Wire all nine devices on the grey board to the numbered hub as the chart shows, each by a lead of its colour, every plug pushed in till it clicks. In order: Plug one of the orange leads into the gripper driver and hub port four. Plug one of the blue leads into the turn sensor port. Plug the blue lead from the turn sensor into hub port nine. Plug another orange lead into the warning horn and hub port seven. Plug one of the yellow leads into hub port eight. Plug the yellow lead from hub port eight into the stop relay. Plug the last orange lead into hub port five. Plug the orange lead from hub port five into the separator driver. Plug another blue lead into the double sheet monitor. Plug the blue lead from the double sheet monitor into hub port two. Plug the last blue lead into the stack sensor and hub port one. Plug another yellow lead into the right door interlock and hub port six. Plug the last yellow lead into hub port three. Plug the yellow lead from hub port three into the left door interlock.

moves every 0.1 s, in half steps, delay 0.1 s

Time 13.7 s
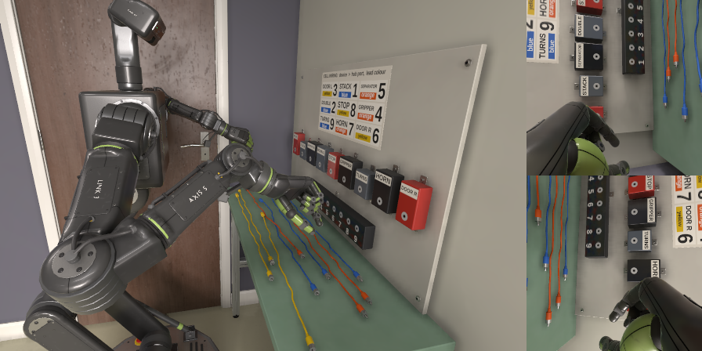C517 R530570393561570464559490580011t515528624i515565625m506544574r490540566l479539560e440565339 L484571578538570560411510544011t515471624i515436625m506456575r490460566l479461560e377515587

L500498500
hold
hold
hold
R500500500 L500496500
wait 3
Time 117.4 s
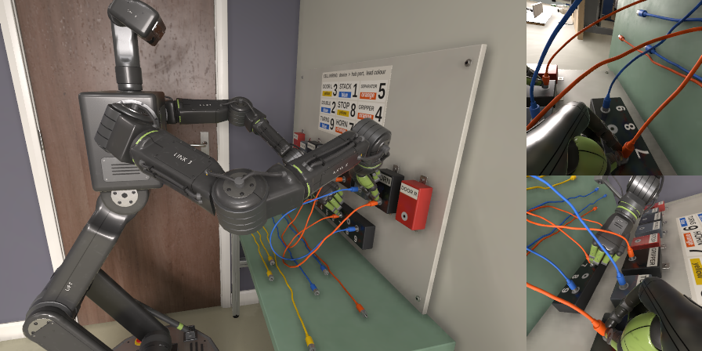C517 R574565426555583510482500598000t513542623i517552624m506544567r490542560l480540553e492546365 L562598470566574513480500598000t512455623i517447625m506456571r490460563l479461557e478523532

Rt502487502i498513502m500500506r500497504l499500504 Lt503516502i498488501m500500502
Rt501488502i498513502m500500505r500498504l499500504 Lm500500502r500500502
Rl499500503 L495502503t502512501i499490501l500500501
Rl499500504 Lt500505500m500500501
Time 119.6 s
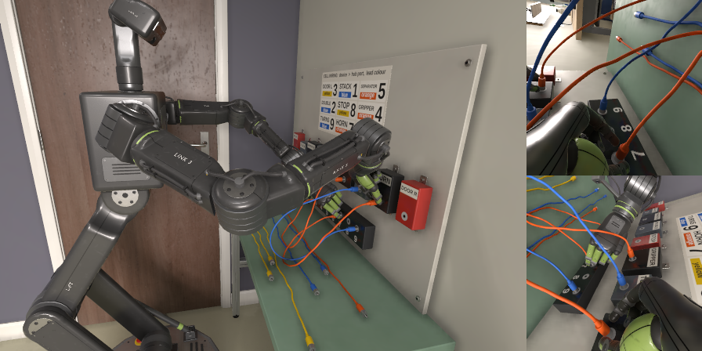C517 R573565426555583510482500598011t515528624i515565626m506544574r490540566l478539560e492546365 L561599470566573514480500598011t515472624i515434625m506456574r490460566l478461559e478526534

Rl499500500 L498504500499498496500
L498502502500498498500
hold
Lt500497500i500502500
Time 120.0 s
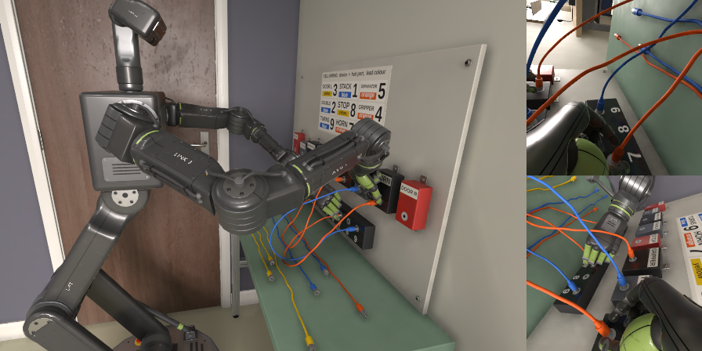C517 R573565426555583510482500598011t515528624i515565626m506544574r490540566l479539560e492546365 L561601470568572516477500597011t515472624i515434625m506456574r490460566l478461559e477532536

Lt500494500i500504500
Li500504500
Lt500495500i500505500
Lt499500500i500505500
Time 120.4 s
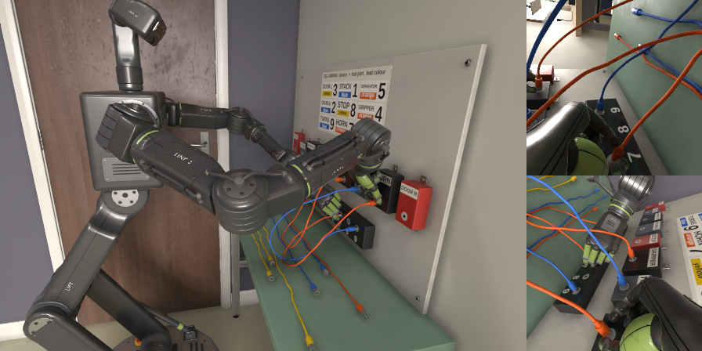C517 R573565426555583510482500598011t515528624i515565626m506544574r490540566l479539560e492546365 L561601469568572516477500597005t515467625i516437625m506456574r490460566l478461559e477532536

Lt500501500i501505500
Lt500498499i500502499
Lt501491498i501505498m500500499l501500499
Rl498500500 Lt501487496i501509496m500500497r500500497l501500497
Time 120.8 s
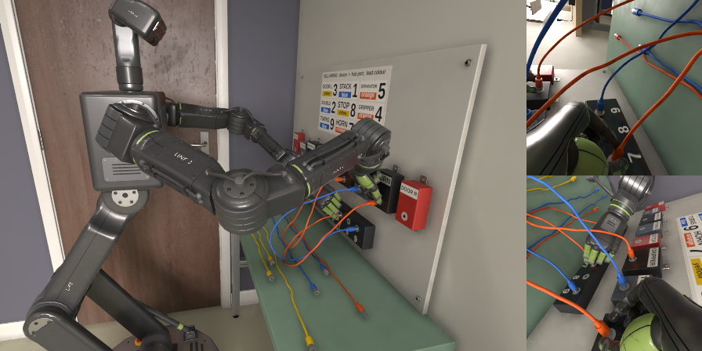C517 R573565426555583510482500598011t515528624i515565626m506544574r490540566l479539560e492546365 L561601469568572516477500597003t515467625i516441625m506456574r490460566l478461559e477532536

Lt501487496i502510497
Lm500500497r500500497l501500497
Li502511497m500500497r500500497l501500498
Li501511496m500500497l500500498
Lt501487496i501512496m500500497r500500497l500500498
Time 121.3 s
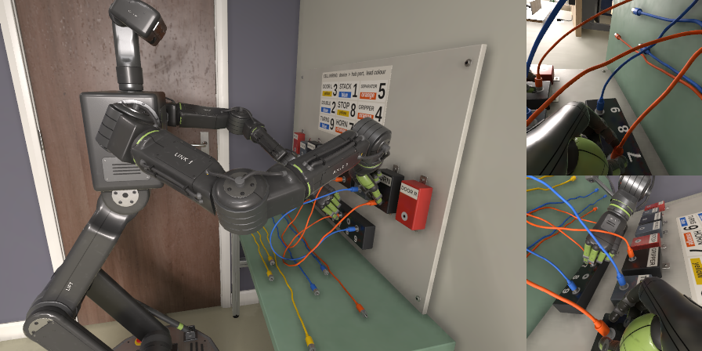C517 R573565426555583510482500598011t515528624i515565626m506544574r490540566l477539559e492546365 L561601469568572516477500597001t515465624i516441625m506456570r490460561l479461555e477532536

Rl499500501 L502496502t502480492i503519492m500500497r500500497l500500498
L505494505t503474489i505524489m500500497l500499498
L508492508m500500497r500499498
Rl499500501 L512494511i505525488m500500497l500499499
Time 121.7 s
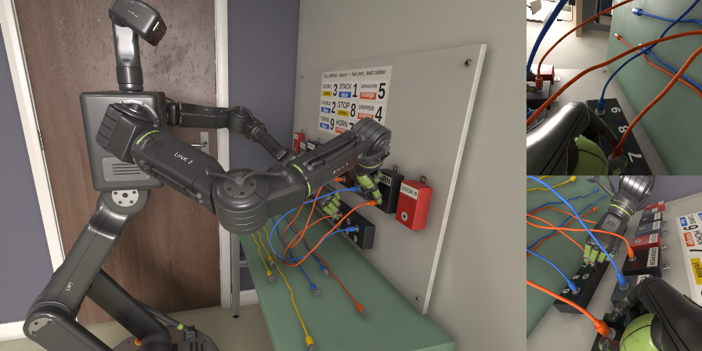C517 R573565426555583510482500598011t515528624i515565626m506544574r490540566l477538560e492546365 L561600469567572515478500597000t516464624i516442625m506456566r490460558l479460553e477531536

L513496513m500500497l500499499
Rl499500500 L515496514m500499498r499499499l500499499
hold
hold
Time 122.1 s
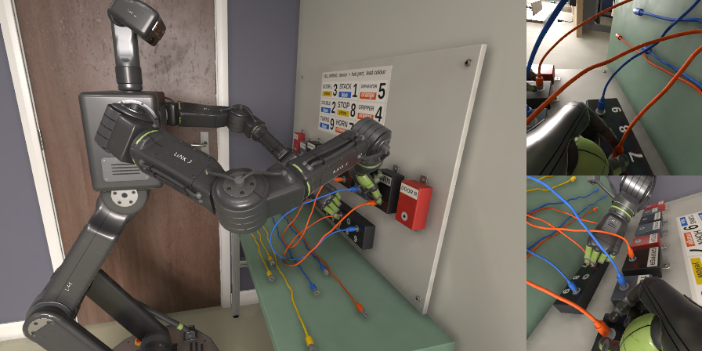C517 R573565426554583510482500598011t515528624i515565626m506544574r490540566l476538560e492546365 L562600469567573515478501598000t518464624i516442625m506455563r490459557l478459552e478530534

Lt499474489i504524489r500498499l500499499
hold
hold
L507498508
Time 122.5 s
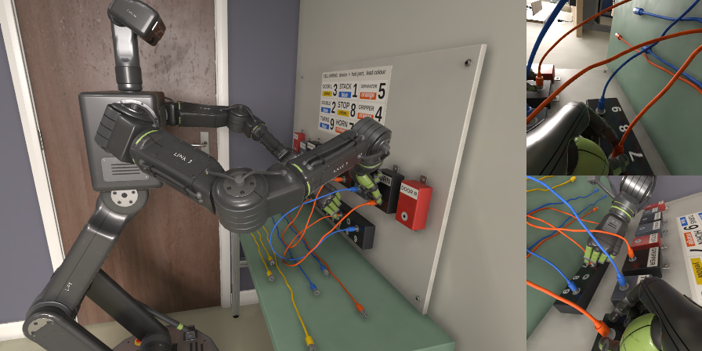C517 R573565426554583510482500598011t515528624i515565626m506544574r490540566l476538560e492546366 L562600470567573515478501598000t518464624i518442625m506455563r490457556l478458551e478529534

L500498502t499477491i502523490
L498498502t499489496i500510496
L498498502t501500500i501500500
Lt501502500i501497500
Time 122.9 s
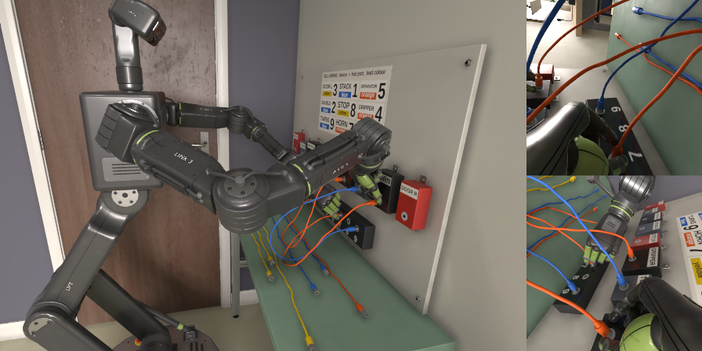C517 R574565426555583510482500598011t515528624i515565626m506544574r490540566l476538560e492546365 L561601470567572516477500597001t517464624i517442625m506455563r490457556l478458551e477531535

Lt501504500i501496500
Lt499506500i499494500m500501504r500501502l500501501
Lt498506500i498495500m500502507r500502506l501503503
Rl499500501 Lt498503500i498497500m500502508r500500505l501503504
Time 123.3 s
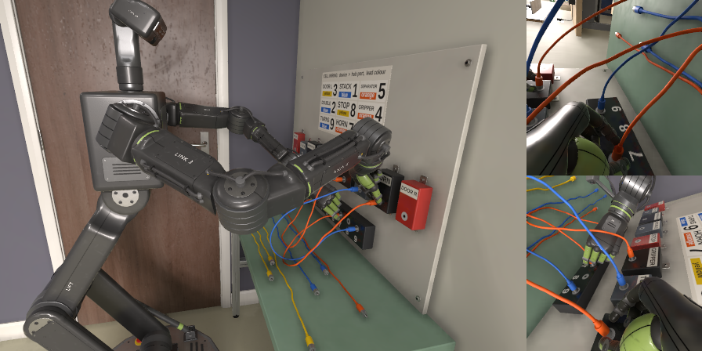C517 R574565426555583510482500598011t515528624i515565626m506544574r490540566l476538560e492546365 L562600470568572516477500597009t517470624i518436625m506456565r490458557l478459551e477531535

Li498499500m500500506r500501503l501501506
Lt499500500m500500502r500500502l500500505
Lm500500502r500500502
Lm500500502r500500502l500500502
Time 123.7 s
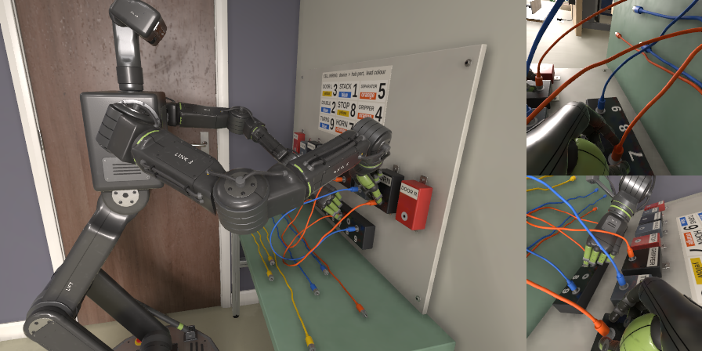C517 R574565426555583510482500598011t515528624i515565626m506544574r490540566l476538560e492546365 L562600470568572516477500597011t515472624i515434625m506457572r490459562l478461558e477531535

Lr500500502
Lr500500502
R498502502 Lr500500502
R496504499498498500500 Lr500501501
R492506498 Lr500501501
R490508498500496500500
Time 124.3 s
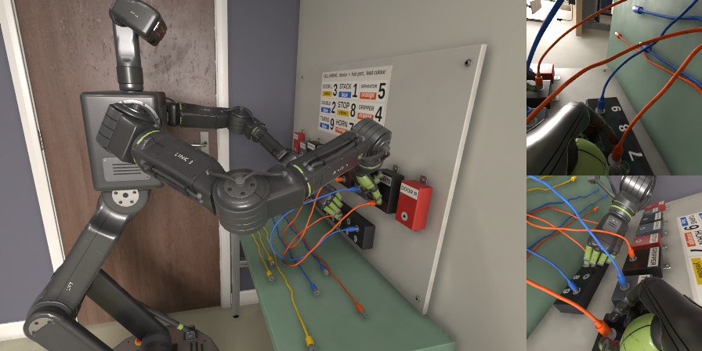C517 R573566426555583510481501598011t515528624i515565626m506544574r490540566l475538560e492546365 L562601470568572516477500597011t515472624i515434625m506457574r490459565l478461559e477531536

R490508498500494498500l502500499
R491506496l503501499
R492500498500498498500
hold
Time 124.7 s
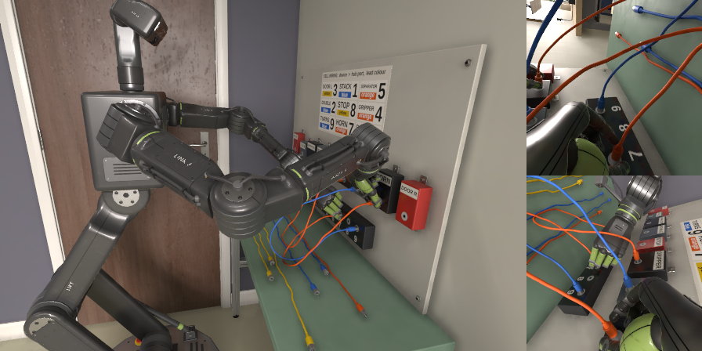C517 R572568425555583511478501598011t515528624i515565626m506544574r490540566l477538560e490548363 L562601470568572516477500597011t515472624i515434625m506457574r490460566l478461559e477531536

hold
Rt500503500i500496500l501500500
Rt500505500i501493500
Rt500505500
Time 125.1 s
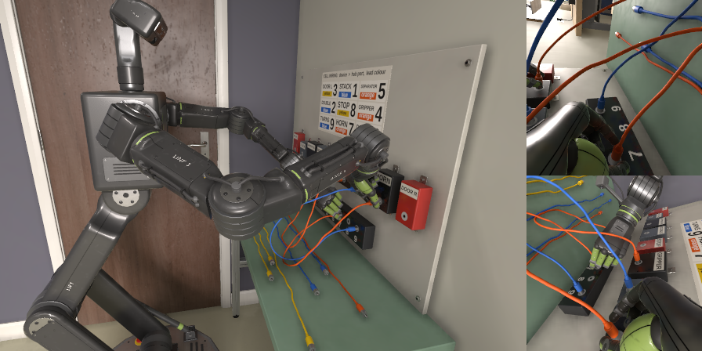C517 R572568425556582512478501598009t515530624i515563626m506544574r490540566l478539559e490548363 L562601470568572516477500597011t515472624i515434625m506457574r490460566l478461559e477531536

Rt500505500i501493500
Rt500504500i500498499
Rt500501500i500496499
Rt500506498i501492497m500500499r500500499l500500499
Rt501510496i502487495m500500497r500500497l500500497
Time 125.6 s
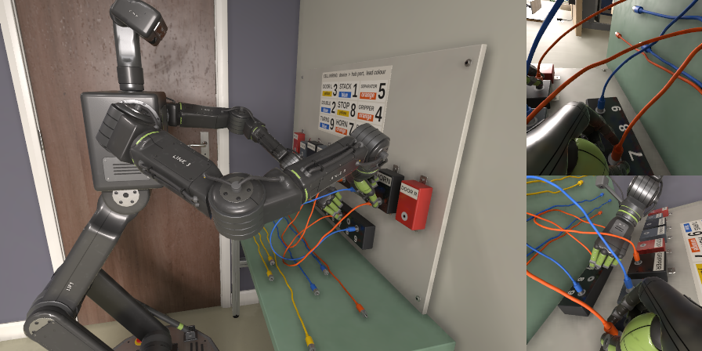C517 R572568425555582512478501598003t515533625i516560626m506544574r490540566l479539559e490548363 L562600470568572516477500597011t515472624i515434625m506457574r490460566l478461559e477531536

Rt501513496i502485495l501500497
Rm500500497r500500497
Rm500500497r500500497l501501498
Rm500500497l501501498
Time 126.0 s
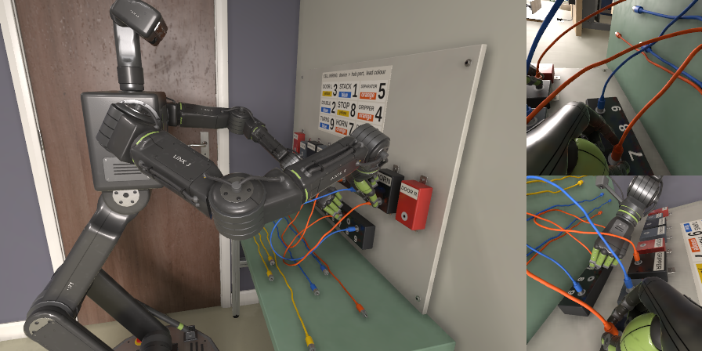C517 R572568425555582512478501598001t515534624i516558626m507544571r490540563l479539556e490548363 L562600470568572516477500597011t515472624i515434625m506457574r490460566l478461559e477531536

Rm500500497r500500497l500500498
Rt502513496i503485495m500500497r500500497l500500498
R498496502t502521492i504478491m500500497l500500498
R502494502t503525489i505473487m500500497r500501498l500501498
R503494503t503526489m500500497r500501498
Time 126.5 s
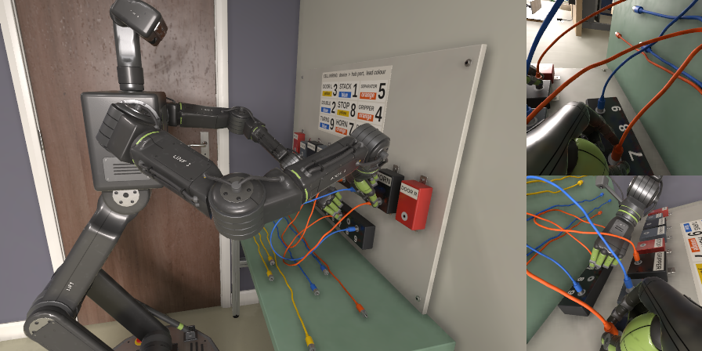C517 R572568425556582512478501598001t515535624i517558626m507544567r490540559l479540553e490548363 L562601470568572516477500597011t515472624i515434625m506457574r490460566l478461559e477531536

R505494503t503526489i504472487l500501499
R509494504m500501498r500501499l500501499
R511494505
R513494505
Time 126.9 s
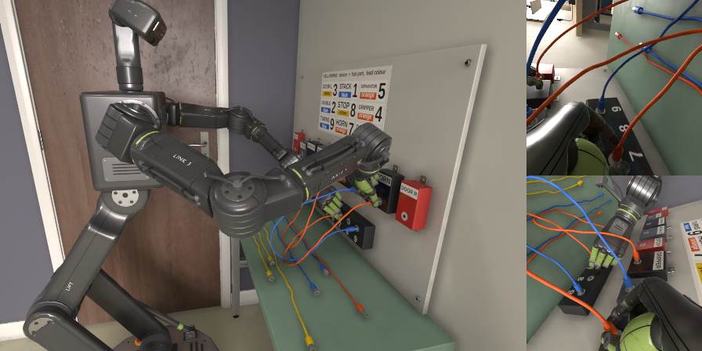C517 R573568425555583512478501597000t516535624i517557626m507544564r490541557l478541552e491547364 L561600470568572516477500597011t515472624i515434625m506457574r490460566l478461559e477531535

R516494503r499501499
R516494503500500498500
R514496503
hold
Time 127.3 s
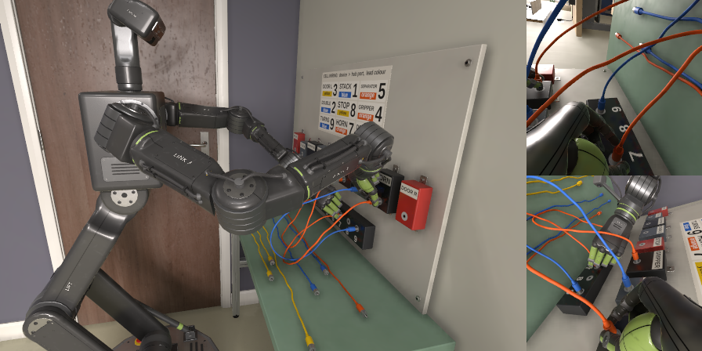C517 R573567426554583512477501597001t518536624i517558626m507545563r490542556l478541551e492547366 L561600469568572516477500597011t515472624i515434625m506457574r490460566l478461559e477531535

hold
R505498503
R500500502t500520493i503478491
R500500502t500507498i501492498
Rt501499500i500501500
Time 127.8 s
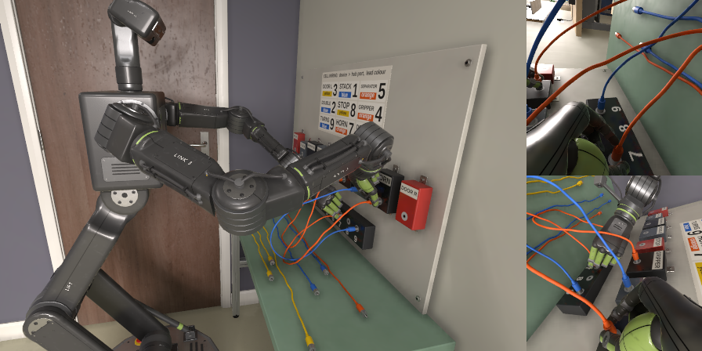C517 R573567426555583512477501597001t518536624i517558626m507545563r490542556l478541551e492547365 L561600470568572516477500597011t515472624i515434625m506457574r490460566l478461559e477531535

Rt500497500i499503500
Rt500495500i499505500
Rt498492500i499508499m500498503r500500503l500500503
Rt497495500i499506499m500497505r500499504l500498504
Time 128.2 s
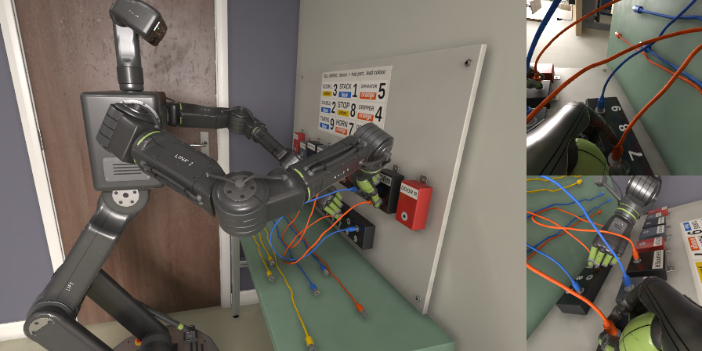C517 R574568426555582512477501597006t518532624i516561626m507545563r490542556l478541551e492548365 L562601470568572516477500597011t515472624i515434625m506457574r490460566l478461559e477531535

Rt497498500i499503499m500500506r500498507l500498508
R497496503t498501500i499500500m500500504
R493494503r500500504l500500507 L492496500
R487492501m500500502r500500502l500500506 L486494499
